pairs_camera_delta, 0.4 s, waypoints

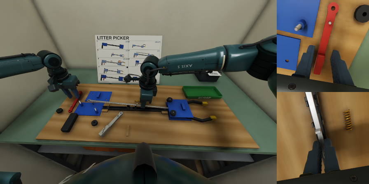R 23 62 502, -10 73 68, 4 -68 73, 7. L -344 21 546, 0 70 71, -100 -1 2, 30. Base. Head 2 43. Camera 441, 0 -73 -68

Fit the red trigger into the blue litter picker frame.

R: position x=+0 y=+0 z=+0 grip=-7 | L: position x=+0 y=+17 z=+16 rotation rx=+0.1 ry=+0.1 rz=+0.0 grip=-4 | base forward=+0 left=+0 turn_left=+0.0
